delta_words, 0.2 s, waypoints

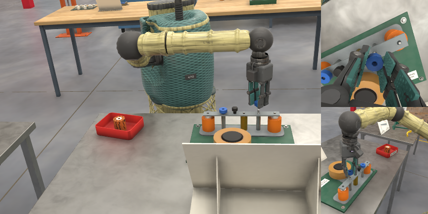R 305 622 1240, -1 100 0, 61 0 -79, 29. Camera 754, -4 44 90, 100 10 0

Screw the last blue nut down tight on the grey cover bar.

R right 1 down 10 away 1 cw 1 close 10
